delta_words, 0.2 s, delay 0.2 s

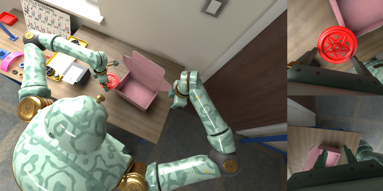R 214 634 227, 0 100 -1, -7 -1 -100, 50. L -155 747 379, 0 100 0, 29 0 -96, 109. Base. Camera 1641, 9 93 37, 99 -10 0

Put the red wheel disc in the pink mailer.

R right 0 tipaway 0 L left 95 away 26 cw 10 tipleft 1 close 3 B500500500
